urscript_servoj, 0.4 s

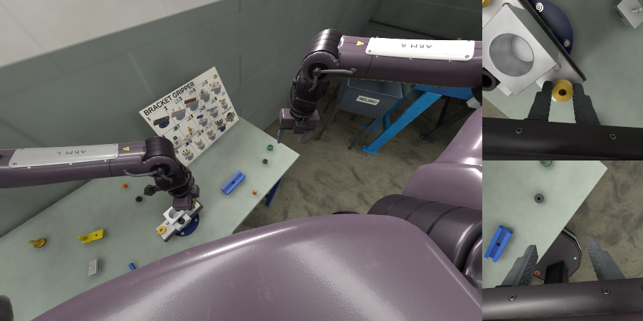R joints 125 62 -126 114 -79 13 -21, 430 -301 232, 0 0 -100, -34 -94 0, 65. L joints 93 30 -115 117 -68 -8 72, 362 94 93, 0 0 -100, 97 -22 0, 26. Torso joints 801. Base. Camera 123 -22 678, 52 -16 -84, -30 -96 0
servoj([2.1828, 1.0735, -2.1958, 1.9964, -1.3869, 0.2226, -0.3746]) # right
rq_move(105) # right
servoj([1.6173, 0.5236, -1.9997, 2.0357, -1.1849, -0.1421, 1.2493]) # left
rq_move(195) # left
set_torso([0.801])
set_base([0.000, 0.000, 0.0000])

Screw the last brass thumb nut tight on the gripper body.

servoj([2.1767, 1.0719, -2.1983, 1.9941, -1.3806, 0.2183, -0.3749]) # right
servoj([1.6947, 0.4828, -2.0955, 2.0384, -1.1041, -0.1039, 0.3880]) # left
rq_move(255) # left
set_torso([0.803])
